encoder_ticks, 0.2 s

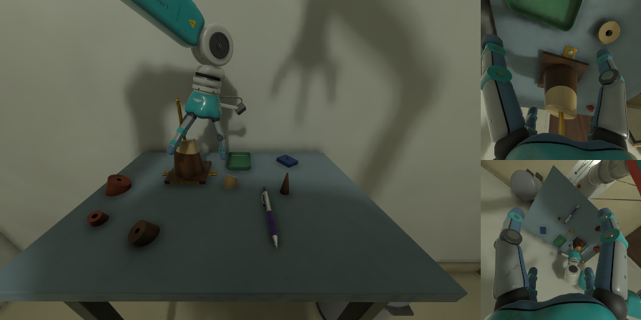R joints 133 48 -89 84 132 -98 -26, 408 -97 431, 0 0 -100, 0 100 0, 126, tips 0 -73 123, 72 0 123, 0 72 123, -72 0 123. L joints 105 29 -117 69 -60 71 -62, 527 162 78, -11 20 -97, -36 -92 -15, 126, tips 0 72 124, 93 0 111, 0 -72 123, -90 0 114. Torso joints 383. Base. Camera 168 12 241, 87 11 -48, 13 -99 0
3559,2589,1038,3002,3554,931,1755,126,0,-73,123,72,0,123,0,72,123,-72,0,123,3241,2373,713,2835,1362,2860,1344,126,0,72,124,93,0,111,0,-72,123,-90,0,114,383,0,0,2048

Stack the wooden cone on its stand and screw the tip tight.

3559,2589,1038,3002,3554,931,1755,126,0,-73,123,72,0,123,0,72,123,-72,0,123,3241,2373,714,2835,1362,2860,1344,126,0,73,123,95,0,109,0,-73,123,-97,0,109,383,0,0,2048
